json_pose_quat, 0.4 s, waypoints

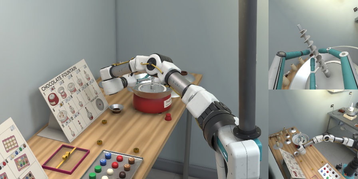R 187 -962 205, -77 -63 -1, -31 40 -86, 27, tips 0 -19 198, 22 13 200, -15 6 198. Base. Camera 507 1153 1078, -10 -90 -42, -99 11 0
{"arm": {"position": [0.187, -0.962, 0.205], "rotation": [0.459, -0.124, -0.701, 0.532], "gripper": 0.027, "thumb": [0.000, -0.019, 0.198], "index": [0.022, 0.013, 0.200], "middle": [-0.015, 0.006, 0.198]}, "base": [0.000, 0.000, 0.000]}

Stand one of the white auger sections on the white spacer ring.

{"arm": {"position": [0.187, -0.962, 0.204], "rotation": [0.458, -0.124, -0.702, 0.531], "gripper": 0.030, "thumb": [0.000, -0.021, 0.199], "index": [0.023, 0.013, 0.200], "middle": [-0.016, 0.007, 0.198]}}
